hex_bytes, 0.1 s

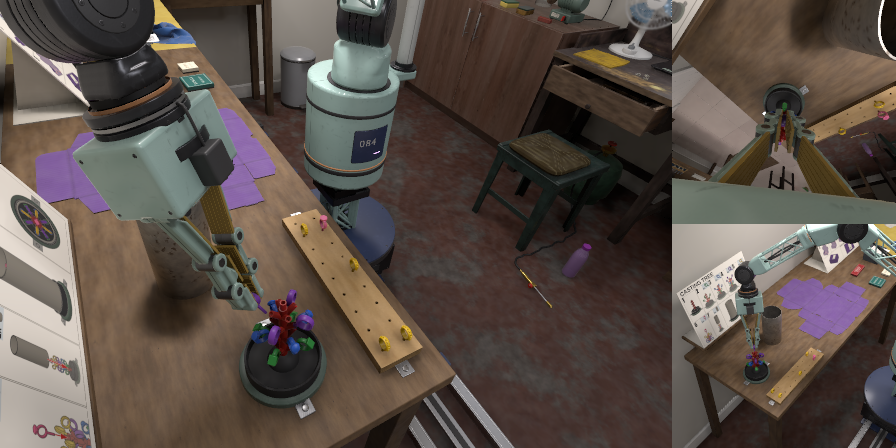R -84 420 324, 33 94 -8, 26 -1 96, 7. Base. Camera 579, 6 67 74, 100 -8 0

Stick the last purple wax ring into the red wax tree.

800800800800800800FFB800800800
